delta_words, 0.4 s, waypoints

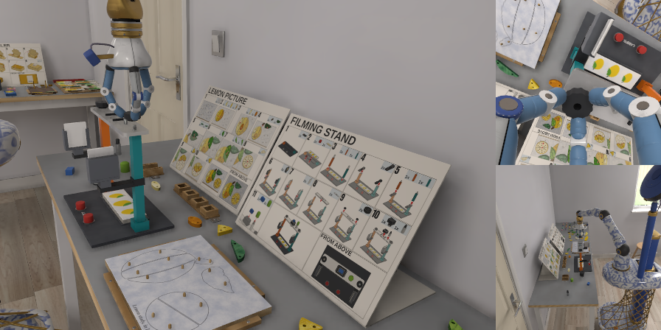R -235 191 853, 1 100 0, -48 0 88, 28, tips 0 -23 146, 18 10 146, -19 11 146. Base. Camera 476, 1 33 94, 100 -4 0

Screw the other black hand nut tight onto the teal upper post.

R right 2 down 8 away 1 tipnear 1 close 14t500509496i487493494m512494495 B500500500
